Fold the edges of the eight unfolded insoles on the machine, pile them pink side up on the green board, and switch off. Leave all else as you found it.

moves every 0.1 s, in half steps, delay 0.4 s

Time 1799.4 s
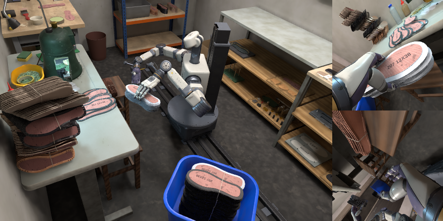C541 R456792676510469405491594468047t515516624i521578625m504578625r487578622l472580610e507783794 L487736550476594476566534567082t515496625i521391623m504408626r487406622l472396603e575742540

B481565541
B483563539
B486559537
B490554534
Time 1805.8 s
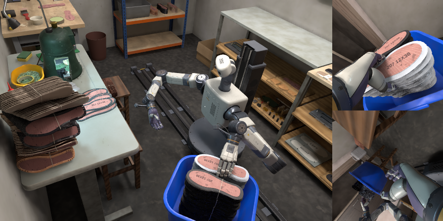C541 R507792553543469415503594467047t515516624i521578625m504578625r487578622l472580610e511783682 L590759446490598482535520592082t515496625i520390623m504407626r487406622l472396603e668768466

L499502502t501480499i500507503m500506500r500502500
Lt500498500i500501500m500501500r500501500
Lt500502500i500498499m500498500r500498500l500498499
L500502500500502500500t500503500i500493497m500496500r500496500l500496497
Lt501509499i500492494m500490500r500490500l501494496
Lt501522495i500483486m500482496r500481495l499486488
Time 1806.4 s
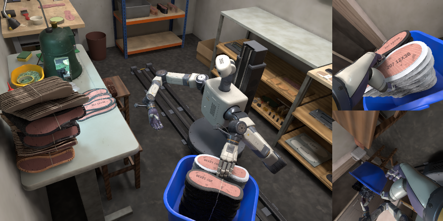C541 R507792553543469415503594467047t515516624i521578625m504578625r487578622l472580610e511783682 L589759446490598482535521591083t515496625i520390622m504407626r487406622l472396603e668768466

Lt501516496i501486486m500488497r500487496l499489491
Lt500507498i501487487m500496499r500496499l500496496
Lt500498501i501493493r500503502
L500498500l500502502
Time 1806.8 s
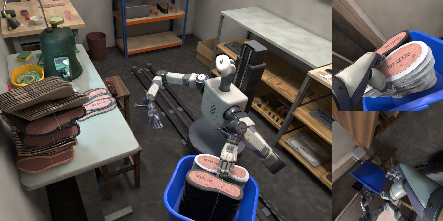C541 R507792553543469415503594467047t515516624i521578625m504578625r487578622l472580610e511783682 L589760446490598482535521591093t515502624i520385620m504402626r487401622l472394601e668769466

Li500502503l499502502
Li500507508l499505504
Lt500499500i500511511l500505504
Li500513510
